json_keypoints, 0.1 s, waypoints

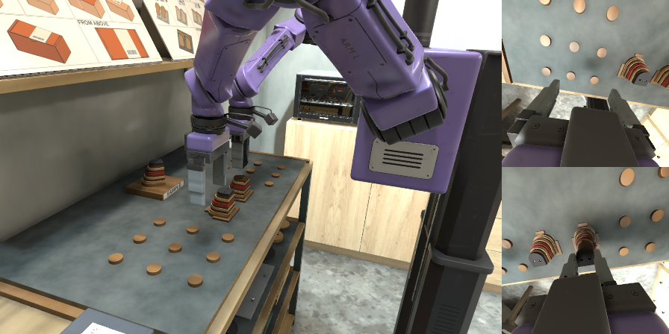R 425 -35 117, -1 0 -100, 0 -100 0, 33. L 397 222 147, 0 0 -100, 1 -100 0, 94. Base. Camera 120 809 443, 29 -89 -36, -95 -32 4
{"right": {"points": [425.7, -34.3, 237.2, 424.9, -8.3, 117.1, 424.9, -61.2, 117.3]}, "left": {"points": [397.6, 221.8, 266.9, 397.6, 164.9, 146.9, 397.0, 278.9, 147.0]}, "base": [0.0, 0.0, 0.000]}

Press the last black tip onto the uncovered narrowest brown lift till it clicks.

{"right": {"points": [417.7, -35.3, 214.1, 416.8, -14.1, 94.1, 416.9, -57.4, 94.2]}, "left": {"points": [396.7, 220.9, 266.9, 396.6, 164.0, 146.8, 397.0, 278.0, 146.9]}}
